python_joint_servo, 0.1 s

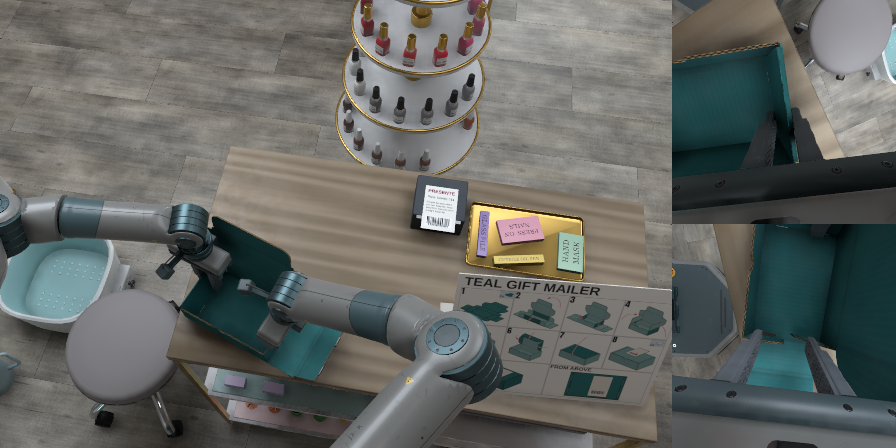R joints 97 26 -124 113 -97 47 3, 524 -57 74, 2 22 -98, 100 -10 0, 65. L joints 69 32 -88 99 -108 85 -118, 575 141 27, -3 1 -100, 10 100 0, 24. Torso joints 757. Base. Camera 192 -352 1339, 42 20 -88, 40 -92 -1
right.servo_j([1.691, 0.446, -2.156, 1.966, -1.695, 0.817, 0.056])
right.gripper.move(0.065)
left.servo_j([1.202, 0.553, -1.540, 1.728, -1.883, 1.478, -2.052])
left.gripper.move(0.024)
torso.move(0.757)
base.move(0.000, 0.000, 0.000)

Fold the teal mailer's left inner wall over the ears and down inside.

right.servo_j([1.733, 0.447, -2.144, 1.997, -1.676, 0.848, 0.037])
left.servo_j([1.193, 0.564, -1.544, 1.726, -1.891, 1.466, -2.062])
left.gripper.move(0.014)
